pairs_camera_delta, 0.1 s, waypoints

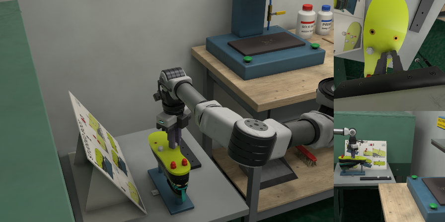R 25 101 1306, 3 86 52, 66 -40 63, 15. Base. Camera 1717, -3 -86 -51

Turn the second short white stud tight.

position x=+0 y=+0 z=+0 rotation rx=+1.3 ry=+34.8 rz=+20.9 grip=-15 | base forward=+0 left=+0 turn_left=+0.0
